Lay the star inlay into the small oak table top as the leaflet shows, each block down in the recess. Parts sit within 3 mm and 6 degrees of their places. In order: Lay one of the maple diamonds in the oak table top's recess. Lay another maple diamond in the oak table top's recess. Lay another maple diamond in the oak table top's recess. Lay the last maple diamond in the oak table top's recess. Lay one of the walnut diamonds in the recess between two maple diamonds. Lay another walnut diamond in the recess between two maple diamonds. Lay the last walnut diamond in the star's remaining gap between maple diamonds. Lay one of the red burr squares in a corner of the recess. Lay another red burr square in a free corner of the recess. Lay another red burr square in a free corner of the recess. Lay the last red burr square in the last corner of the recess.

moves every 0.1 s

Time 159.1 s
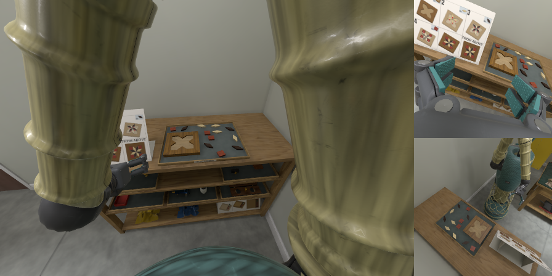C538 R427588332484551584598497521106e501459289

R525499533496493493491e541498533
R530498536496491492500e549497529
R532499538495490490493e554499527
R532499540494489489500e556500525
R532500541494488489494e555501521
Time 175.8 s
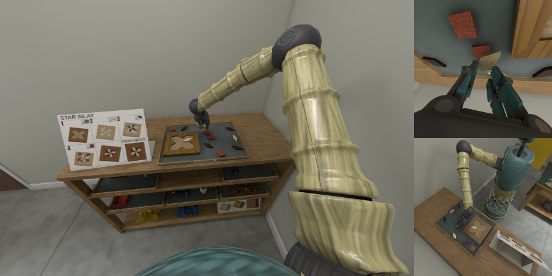C538 R492629455517583553405500531027e556510363

R483500483500481500500
R483500483500481500500
R484499483500481501500
R484499483499481501500
R484499483500481500500
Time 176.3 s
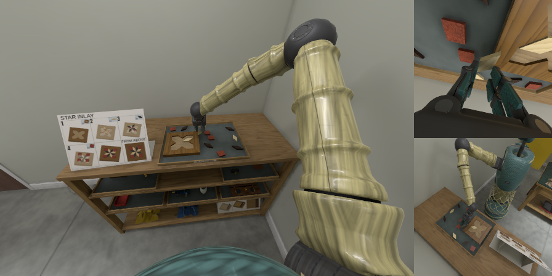C538 R484629447499583556400500499027e563508361

R484500482500481500500
R483500481500481500500
R483500481500482501500
R483500481499481501500
R483499480499481500500
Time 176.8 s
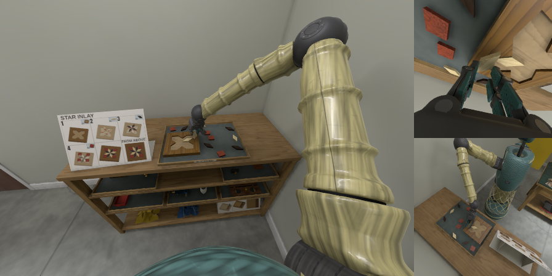C538 R474629437480583553407500464027e568507359

R482499479500481500500
R480500478500481501500
R480501477500481501500
R480502476500482500500
R481503477500484500500
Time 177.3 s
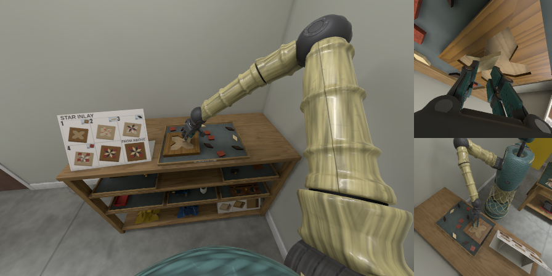C538 R463629424462583541427500432027e568506359

R484504482500488500500
R490506488499493500500
R496505494499497500500
R499503498
R499501499
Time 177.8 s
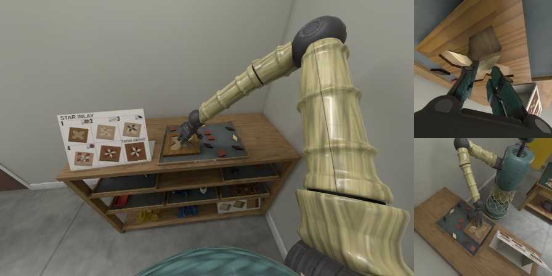C538 R458632419457583536436500423027e566507360

hold
R500500500
hold
hold
hold
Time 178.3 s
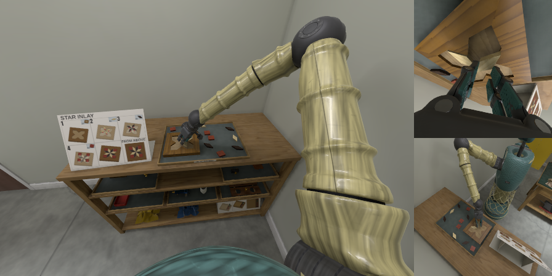C538 R458632419457583536436500423027e566507360

hold
R499505500
R498509500
R498509500
R499506500
hold
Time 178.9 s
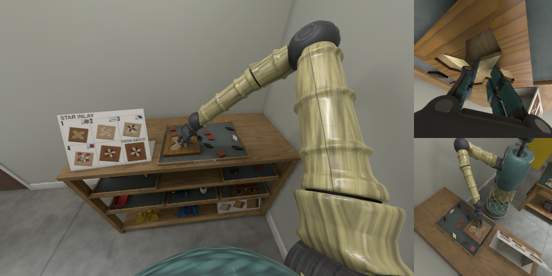C538 R458635419457583536436500423027e565509361

R499501499500500500510
R499501499500500500507
hold
hold
hold
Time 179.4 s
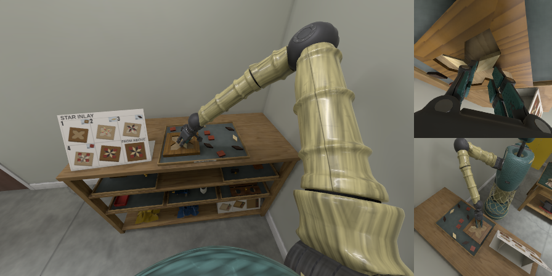C538 R458636419457583536436500423035e565509361

hold
Re497497499
Re486488495
Re476481491
Re472480490
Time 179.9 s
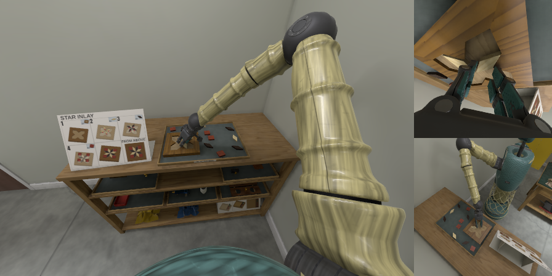C538 R458636419457583536436500423035e560505360

Re472481490
R500500500e473483490
Re481489493
Re492495496
hold
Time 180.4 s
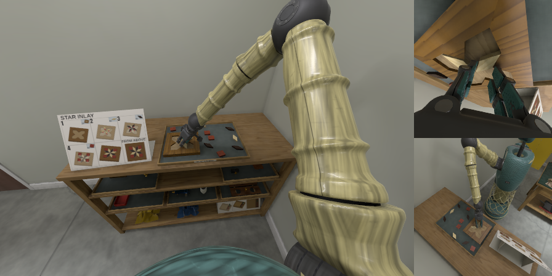C538 R458636419457583536436500423035e549498356

hold
hold
R501493500e491490493
R505487501500501500500e476476482
R519483505499505500500e489476480
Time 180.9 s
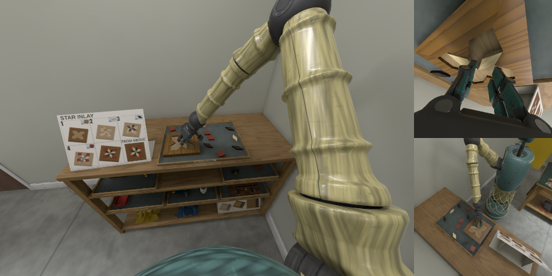C538 R459632419457583536435500424035e545493352

R533484509498510499503e520487488
R546490513497514499500e529492492
R553498515497517498505e523494493
R550500514496518498500e517494493
R547500513496519498506e515496494
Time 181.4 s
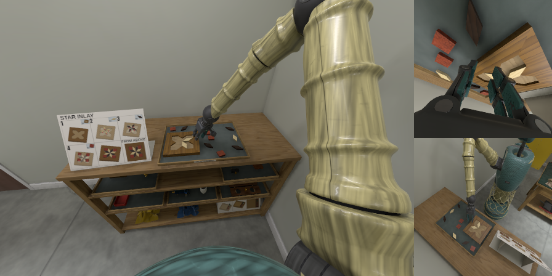C538 R482629425469586541418497443035e555488347

R548500513496519498500e514496495
R548502513496519498500e514498497
R546501513496519497500e513499497
R545500513496519497500e513500497
R546499513497519498500e515501498
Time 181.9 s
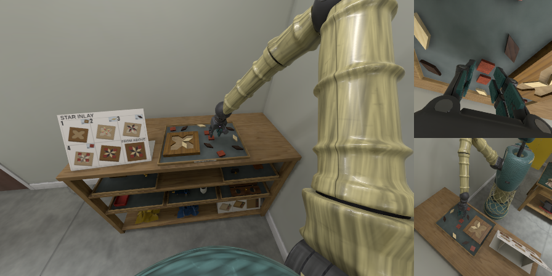C538 R511629433488590542402497479041e564487345

R549500513497519498503e516502499
R551501513496519498500e516504499
R552502513496518498500e518506500
R549503512497516498500e517507501
R544505511498513498500e514507503
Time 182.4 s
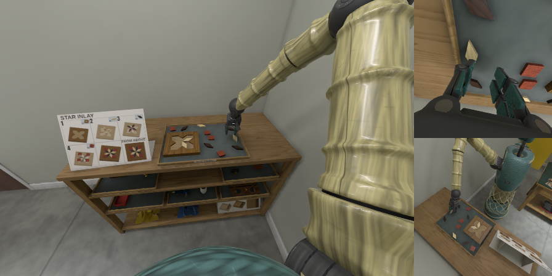C538 R538630439503593538401499511044e575490344

R531508508498508498500e507507504
R517508505499504499500e501505505
R506506501500502499500e498503503
R501502500e497501502
Re497500501
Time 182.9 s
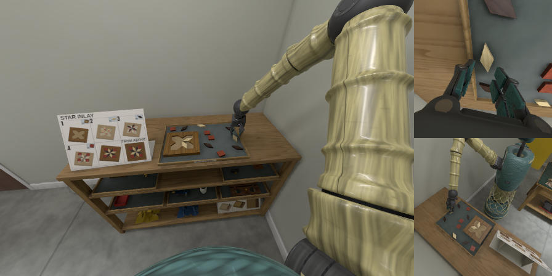C538 R545634441506593536402500518044e577493346

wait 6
R499499499
hold
hold
hold
R499507500500500500492
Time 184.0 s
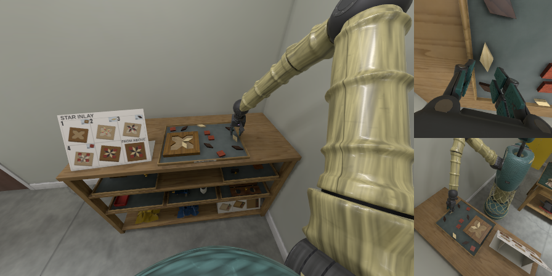C538 R545634441507593536402500517044e577493346

R499515501
R499515501
R500511500
R500505499e495502503
R500502499e497501501
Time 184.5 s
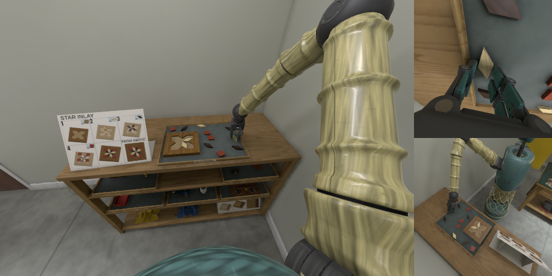C538 R545640441507593536402500517036e574495349

Re499500500
hold
R500500500500500500464
R499500500
hold
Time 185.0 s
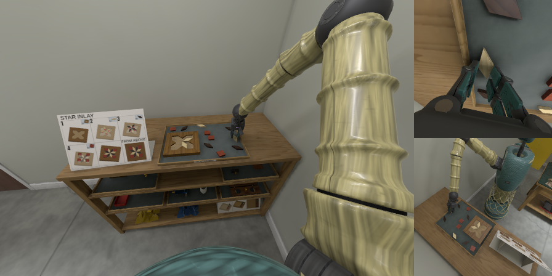C538 R545640442507593536402500517028e573495349

hold
hold
hold
R499492499
R496485499
R484477499500499500500e500490492
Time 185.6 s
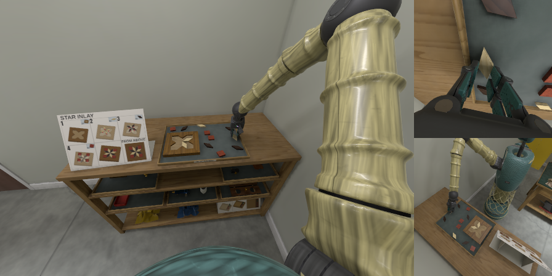C538 R544637441506593536402500517027e575494348

R471475498500498500500e492489493
R459481498500497500500e482491497
R454491497500497500500e474496503
R451498497500496500500e471499506
R451500497500496500500e471501507
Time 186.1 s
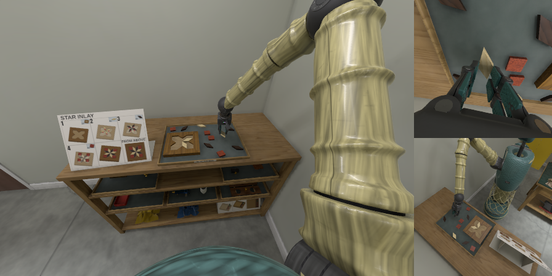C538 R523629440505593536401500512027e564490348

R452500497500496500500e471502506
R451499497500495501500e472502505
R450500497500495501500
R451500497500495500500
R452500497500496500500e473505505
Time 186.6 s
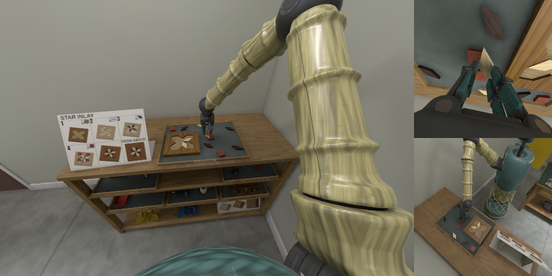C538 R494629439502593536400501503027e549492351

R451499497500496501500e472505504
R451499497500495501500e472506504
R451499497500495500500
R451500497500496500500
R452500497500496500500e473509504
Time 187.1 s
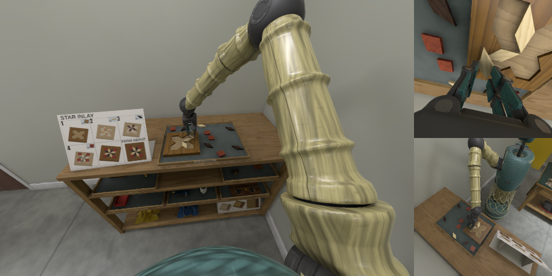C538 R467629438499593536400501495027e533496354

R453502497500496501500e471509503
R456503497501497501500e472510503
R467506497501498500500e479510503
R480506499e486507502
R491505499e493504502
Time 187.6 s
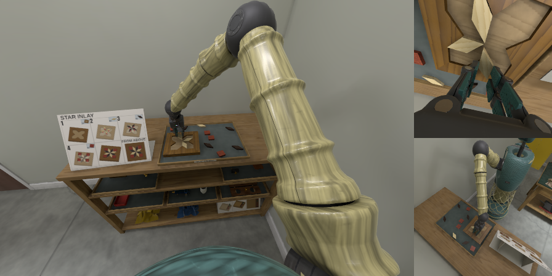C538 R449632437497593537400501491027e521501355

R497503499e497502501
Re500501500
R500500500
hold
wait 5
R500504500
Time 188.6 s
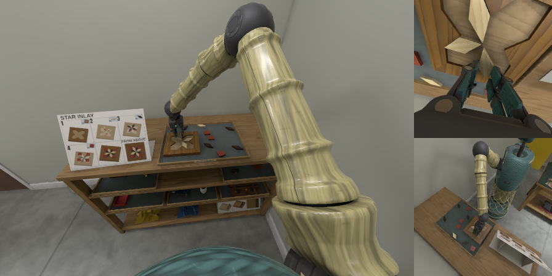C538 R449632437497593537400500491027e520502356

R501508500500499500500
R501508500
R501505500e497501500
R501503499e497500500
R500502499500500500510e499500500
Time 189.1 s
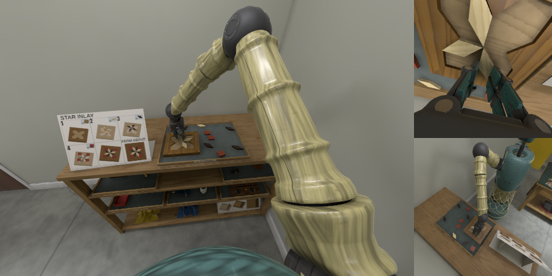C538 R450636437497593537400500490027e519503357

R500501500500500500507e500500500
hold
hold
hold
hold
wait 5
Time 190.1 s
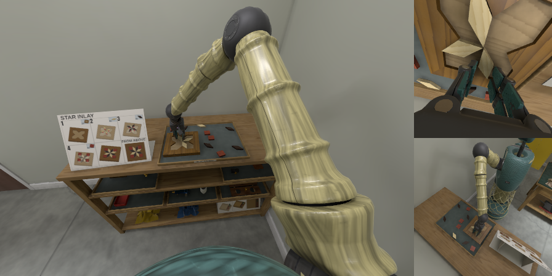C538 R450636437497593537400500490035e519503357

R501493501
R503487505500501500493
R512483516500503500500
R521484527500506500482e517502505
R528491536500508500500e515507508
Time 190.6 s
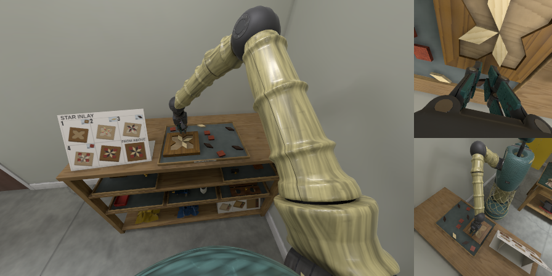C538 R456629446499593537400500497016e524503358

R531497541501509500491e512512510
R531500541501510500500e511516512
R532500541501510500500e509517512
R532500541502510500500
R532500541502510499500
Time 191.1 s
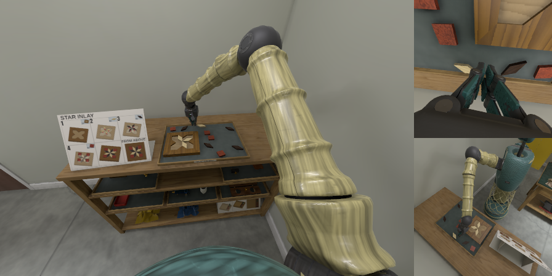C538 R474629468506593538401500515005e531511364

R530501539501509499500
R526503536501508500500e505521511
R520504526501505500500e500516509
R511503516501502500500e500510505
R505503506501501500500e500505503
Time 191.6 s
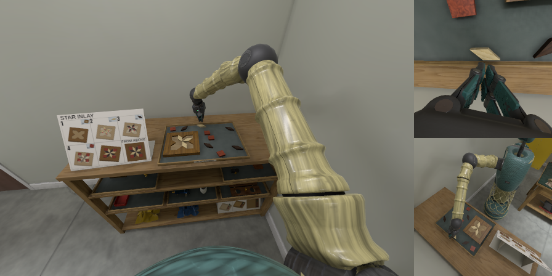C538 R485631482509592537403500525005e534521369

R501502502e500502501
Re499500500
hold
hold
hold
hold
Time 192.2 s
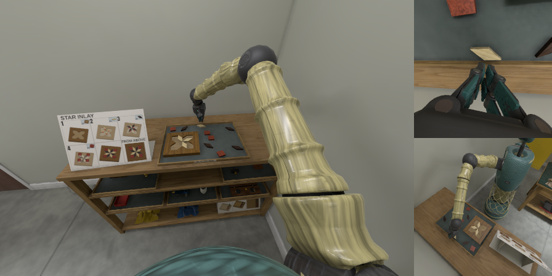C538 R485632482510592538403500525005e534522370

R502508502500502500500
R503516504500503500500
R502518503500502500500
R501513502
R500507500
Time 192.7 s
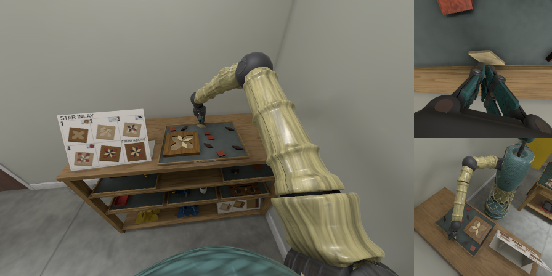C538 R486639484511592537404500528005e533526372

R500504499
R500502497
R500502494
R500502493500500499497
R500502492
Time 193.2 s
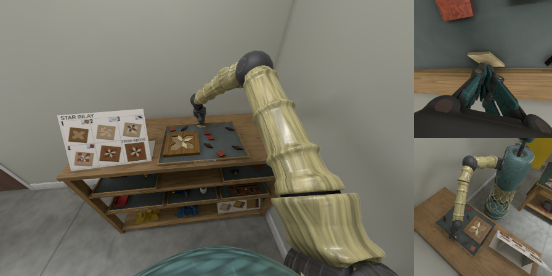C538 R486639482511592538404500528000e532526371

R501502493500500500506
R501501493
R501502493
R500502493
R500502493
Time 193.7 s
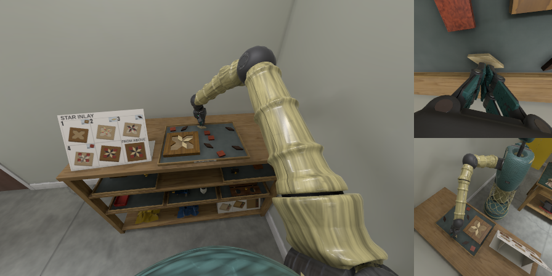C538 R487639479511592538404500528004e533522370

R501502492
R501502493
R501501493
R501497496e498495497
R500492499500500500540
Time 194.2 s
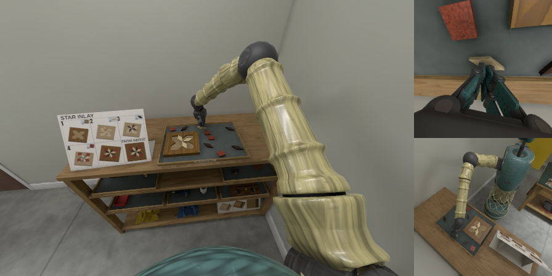C538 R487638476511592538404500528004e533519369

R499488501500500500540
R499487501500500500540
R499492502500500500540
R499496502500500500540
R499499501500500500540
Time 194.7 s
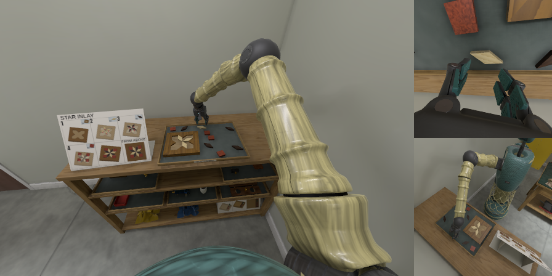C538 R487634477511592538404500528060e534518368

R500499500500500500529
hold
hold
hold
R500508499
R500516499
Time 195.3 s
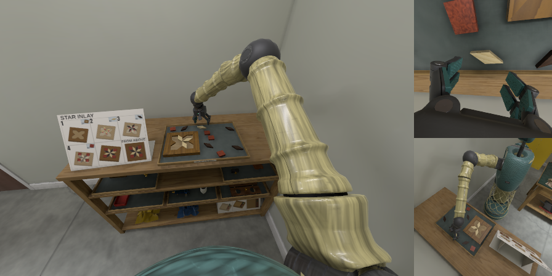C538 R487634477511592538404500528089e534519368

R500517499
R500511500
R500505500
R500502499
hold
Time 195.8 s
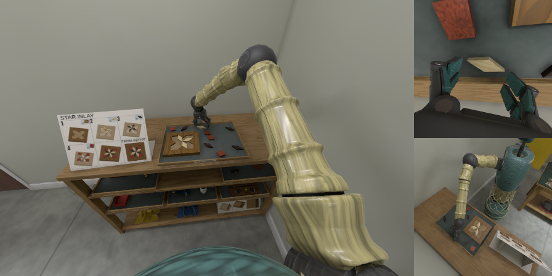C538 R487641477511592538404500528089e533522370

hold
R500499500500500500460
R499499500500500500460
R499500500500500500460
R500500500500500500490
